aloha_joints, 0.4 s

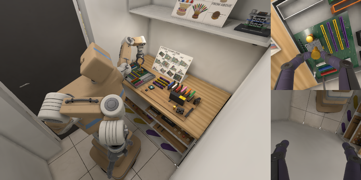R joints 152 4 -146 69 -85 72 35, 404 -243 379, 0 0 -100, 0 100 0, 126, tips 0 -74 146, 0 74 147. L joints 52 130 -95 66 -65 38 85, -98 734 134, 1 -1 -100, -62 -78 0, 19, tips 0 18 146, 0 -18 146. Torso joints 479. Base. Camera 560 -347 953, -40 59 -70, 84 54 -3
[0.905, 2.274, -1.652, 1.156, -1.140, 0.656, 1.478, 0.15, 0.000, 0.018, 0.146, 0.000, -0.018, 0.146, 2.660, 0.061, -2.545, 1.198, -1.480, 1.249, 0.610, 1.00, 0.000, -0.074, 0.146, 0.000, 0.074, 0.147, 0.479, 0.000, 0.000, 0.000]

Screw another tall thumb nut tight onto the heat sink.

[1.058, 2.090, -1.959, 0.747, -1.102, 0.796, 1.625, 0.03, 0.000, 0.009, 0.142, 0.000, -0.004, 0.141, 2.660, 0.063, -2.546, 1.198, -1.479, 1.248, 0.609, 1.00, 0.000, -0.074, 0.146, 0.000, 0.074, 0.147, 0.479, 0.000, 0.000, 0.000]
